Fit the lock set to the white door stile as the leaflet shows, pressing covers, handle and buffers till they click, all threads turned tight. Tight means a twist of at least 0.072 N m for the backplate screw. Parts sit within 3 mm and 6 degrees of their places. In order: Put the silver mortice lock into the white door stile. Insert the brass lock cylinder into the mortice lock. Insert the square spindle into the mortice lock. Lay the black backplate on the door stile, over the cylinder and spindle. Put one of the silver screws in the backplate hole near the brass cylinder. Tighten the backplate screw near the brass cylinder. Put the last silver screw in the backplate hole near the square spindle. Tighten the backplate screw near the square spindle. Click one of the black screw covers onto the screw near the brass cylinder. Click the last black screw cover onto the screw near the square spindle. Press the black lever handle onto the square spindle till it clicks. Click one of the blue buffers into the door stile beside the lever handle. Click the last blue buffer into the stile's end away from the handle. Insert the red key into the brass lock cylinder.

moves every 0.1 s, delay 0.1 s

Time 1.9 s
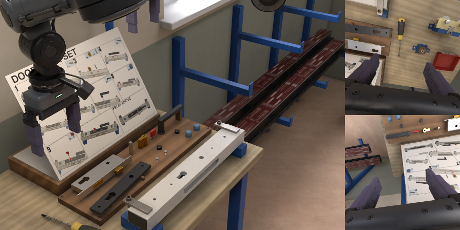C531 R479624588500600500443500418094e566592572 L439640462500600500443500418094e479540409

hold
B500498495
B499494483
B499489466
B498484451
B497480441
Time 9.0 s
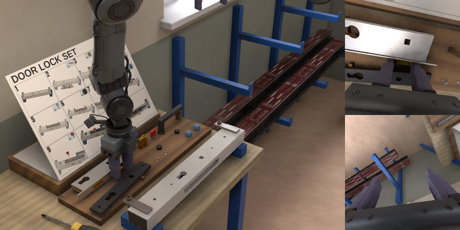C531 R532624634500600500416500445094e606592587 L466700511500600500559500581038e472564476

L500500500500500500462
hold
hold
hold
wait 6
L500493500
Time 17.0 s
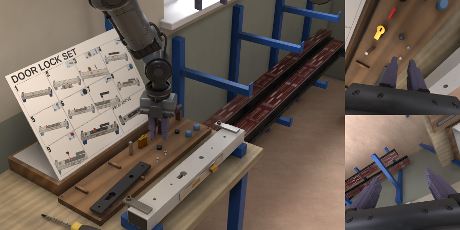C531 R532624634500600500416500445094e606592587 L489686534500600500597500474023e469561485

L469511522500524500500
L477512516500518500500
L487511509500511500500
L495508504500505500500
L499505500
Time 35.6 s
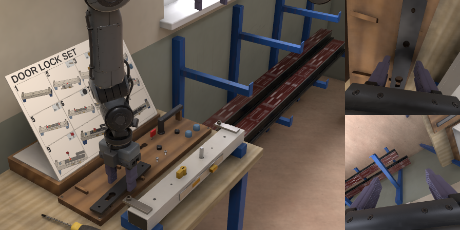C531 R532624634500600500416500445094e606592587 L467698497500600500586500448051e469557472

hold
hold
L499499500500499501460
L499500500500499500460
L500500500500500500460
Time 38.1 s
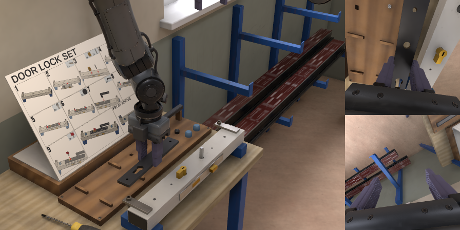C531 R532624634500600500416500445094e606592587 L488680500500600500584500446035e468547463

L543488508500502499500
L539492508500502500500
L532498506
L523504503e500512514
L512507502
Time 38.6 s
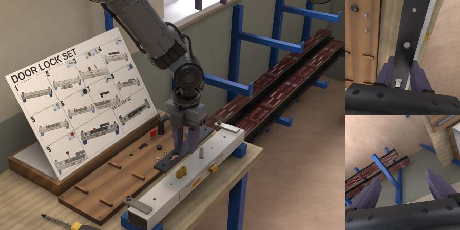C531 R532624634500600500416500445094e606592587 L510675505500600501582501442035e469551466

L504507502500501499500
L501504499
L500501500500500500500
hold
hold
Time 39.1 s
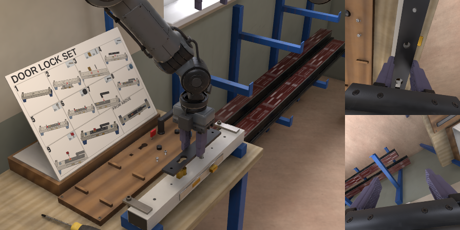C531 R532624634500600500416500445094e606592587 L514677505500600501581500442035e469554469

L500504500
L500509499
L500511499
L500510500
L500509500
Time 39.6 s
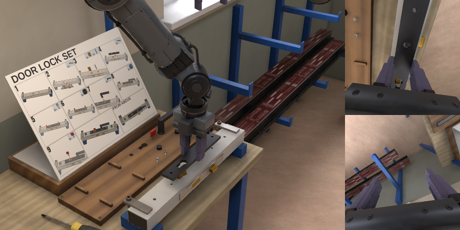C531 R532624634500600500416500445094e606592587 L513681505500600501581500442035e469556471

L500507500
L500504500
hold
hold
L500504500
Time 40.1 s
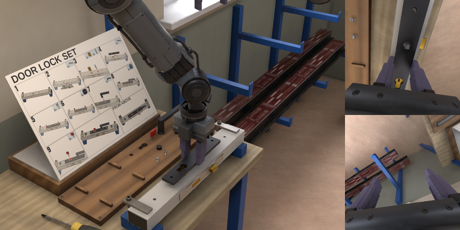C531 R532624634500600500416500445094e606592587 L514684505500600501581500442035e470558472

L500508500
L500509500
L500507500
L500504500
hold
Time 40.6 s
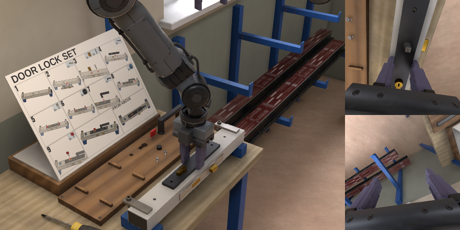C531 R532624634500600500416500445094e606592587 L513688505500600500581500442035e470560474

hold
L500500500501500500517
hold
L500500500500500499500
hold
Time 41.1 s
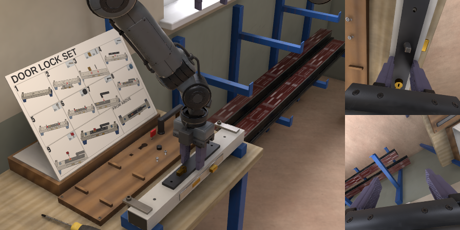C531 R532624634500600500416500445094e606592587 L513688505500600500581500442035e471561474

hold
hold
hold
hold
L500494500
L500488500500500500467
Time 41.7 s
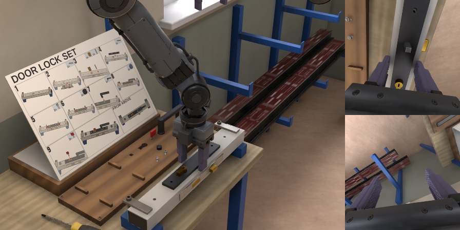C531 R532624634500600500416500445094e606592587 L513688505500600500581500442052e471560474

L498486502
L495487506
L485493514
L476501523
L471509529
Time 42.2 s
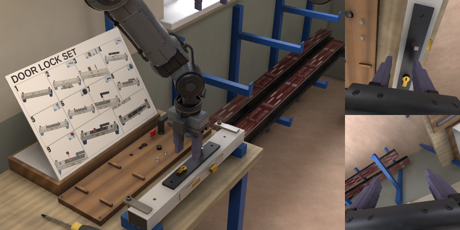C531 R532624633500600500416500445094e606592587 L509682509500600501581500442036e469556472

L469515532
L469518530
L472518527500500501500
L478518521
L485516516
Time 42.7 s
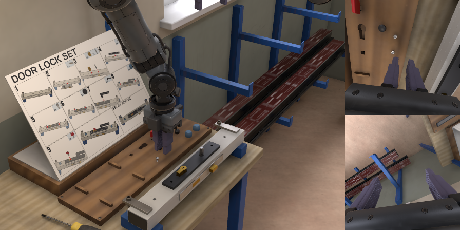C531 R532624634500600500416500445094e606592587 L492691525500600500581500442019e469561483

L491512508
L496508503
L498505501
L500502501500501500500
hold
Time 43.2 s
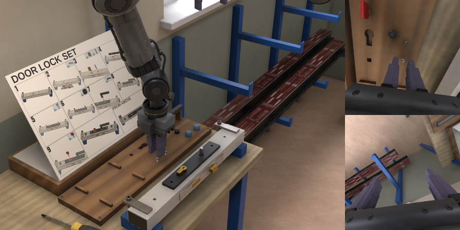C531 R532624634500600500416500445094e606592587 L489696529500600500581500442019e471565489

hold
L500504499
L500509499
L501510499
L500508500
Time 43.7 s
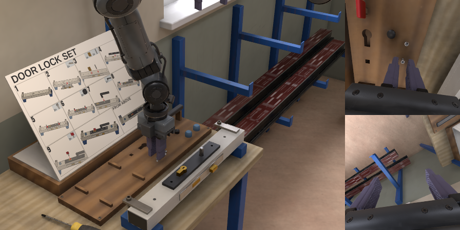C531 R532624634500600500416500445094e606592587 L489699529500600500581500441019e471566489

L500505500
hold
hold
L500500500500499500481
hold
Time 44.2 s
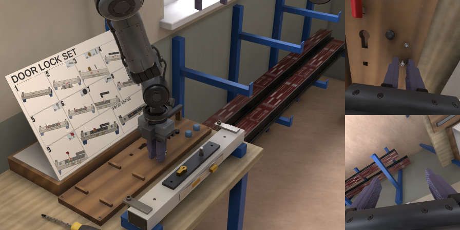C531 R532624634500600500416500445094e606592587 L489700529500600500581500441019e472567490

hold
hold
hold
hold
hold
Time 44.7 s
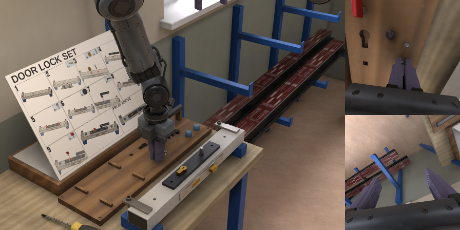C531 R532624634500600500416500445094e606592587 L489701529500600500581500442007e472567490

hold
L500493500
L500486500500499500500
L500484497499490500500e494489493
L501485493499478500500e495490489
L503486488500464500500
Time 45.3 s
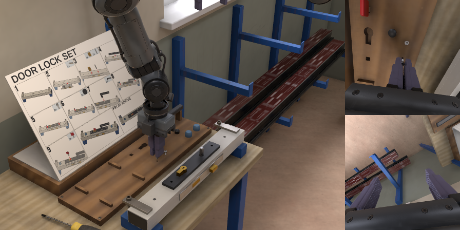C531 R532624634500600500416500445094e606592587 L489696528500600500585500447007e471564488

L504487482500454500500
L504489481500450500500
L504491483500449500500
L504492483500449501500
L505492483500449501500
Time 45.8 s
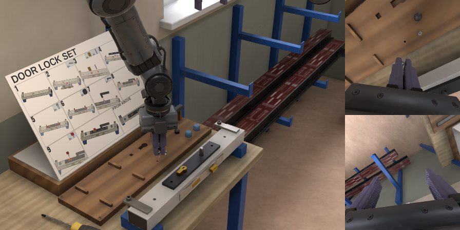C531 R532624634500600500416500445094e606592587 L491689519500600500596500529007e470561475

L504493483500449500500
L504493483501448500500
L504493483501448500500e501491485
L504494483500449500500
L504494484500449500500
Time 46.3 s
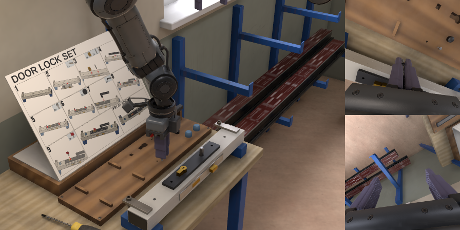C531 R532624634500600500416500445094e606592587 L494685510500600500527500596007e471557465

L504494483500449500500
L504494483500449500500
L504494483500449500500
L504495483500449500500
L504495482500449500500
